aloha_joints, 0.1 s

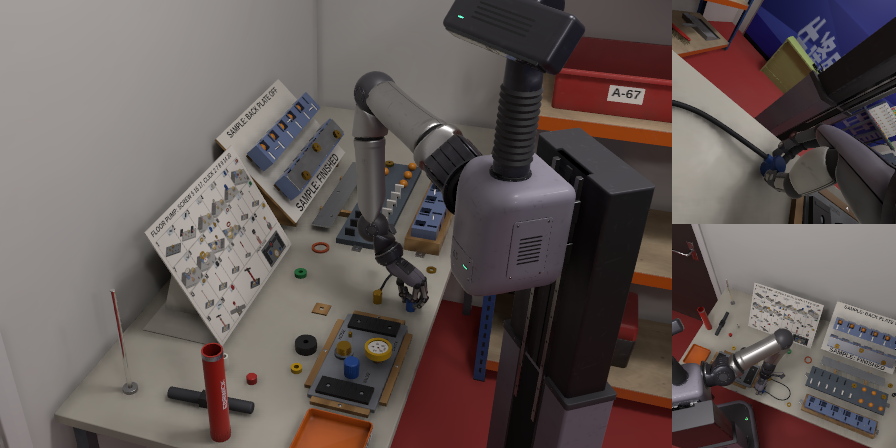R joints 140 69 -41 123 -51 -28 -150, 84 -302 25, 0 0 -100, -68 74 0, 16, tips 13 26 104, 20 54 105, 5 54 105, -8 34 54. Torso joints 824. Base. Camera 654 1021 1126, -24 -81 -53, -96 28 0
[2.450, 1.200, -0.715, 2.143, -0.885, -0.496, -2.625, 0.19, 0.013, 0.026, 0.104, 0.020, 0.054, 0.105, 0.005, 0.054, 0.105, -0.008, 0.034, 0.054, 0.824, 0.000, 0.000, 0.000]

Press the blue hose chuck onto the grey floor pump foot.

[2.478, 1.176, -0.743, 2.163, -0.861, -0.492, -2.642, 0.01, 0.014, 0.038, 0.101, 0.019, 0.048, 0.103, 0.005, 0.049, 0.103, -0.008, 0.034, 0.052, 0.824, 0.000, 0.000, 0.000]
